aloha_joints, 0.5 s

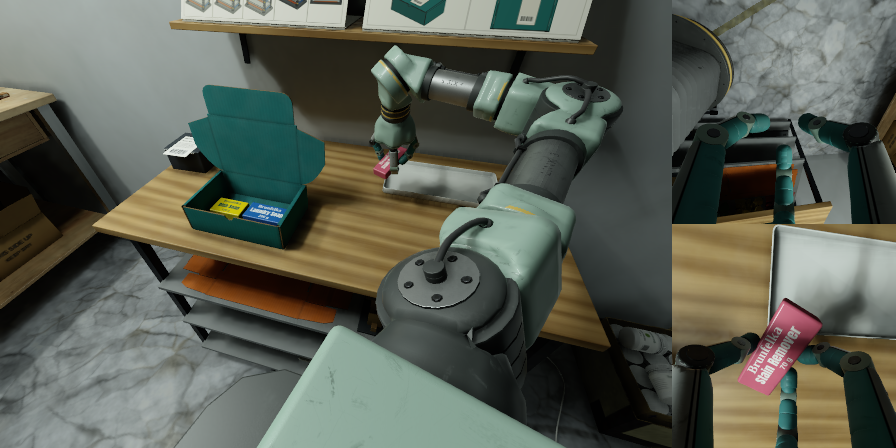R joints 65 106 -62 101 -137 109 -28, 261 -701 117, 1 -33 -94, -98 17 -7, 35, tips 0 -36 147, 14 15 143, -14 15 143. L joints 100 52 -82 123 -126 119 81, 438 233 150, 17 0 -99, 63 76 11, 34, tips 0 25 146, 21 -13 147, -21 -12 146. Torso joints 280. Base. Head -60 43. Camera 66 -73 500, 37 -63 -68, -86 -50 0
[1.741, 0.907, -1.434, 2.148, -2.206, 2.077, 1.412, 0.24, 0.000, 0.025, 0.146, 0.021, -0.013, 0.147, -0.021, -0.012, 0.146, 1.130, 1.847, -1.089, 1.757, -2.395, 1.904, -0.497, 0.25, 0.000, -0.036, 0.147, 0.014, 0.015, 0.143, -0.014, 0.015, 0.143, 0.280, 0.000, 0.000, 0.000, -1.042, 0.751]

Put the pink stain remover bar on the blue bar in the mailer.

[1.742, 0.908, -1.433, 2.152, -2.205, 2.077, 1.414, 0.23, 0.000, 0.025, 0.146, 0.021, -0.013, 0.147, -0.022, -0.013, 0.146, 1.153, 1.646, -0.937, 1.956, -2.413, 2.317, 0.372, 0.14, 0.000, -0.016, 0.141, 0.006, 0.004, 0.137, -0.006, 0.004, 0.137, 0.280, 0.000, 0.000, 0.000, -1.041, 0.751]
